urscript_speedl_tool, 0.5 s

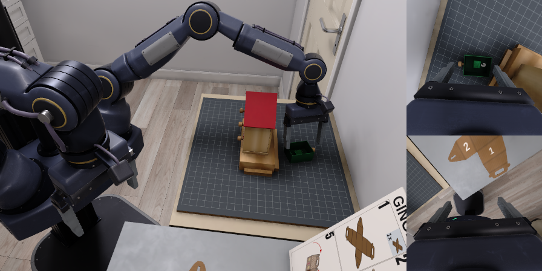R -170 444 325, 0 100 0, -61 0 -80, 110. L 293 636 685, 4 97 -24, -98 0 -18, 92. Base. Camera 700, -1 66 75, 100 1 0

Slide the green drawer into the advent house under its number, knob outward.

speedl(in_tool([0.000, 0.000, 0.000, 0.00, 0.00, 0.00]), a=5) # right
rq_move(0) # right
speedl(in_tool([-0.004, -0.002, 0.019, 0.00, 0.00, 0.00]), a=5) # left
rq_move(24) # left
set_base([0.000, 0.000, 0.000])
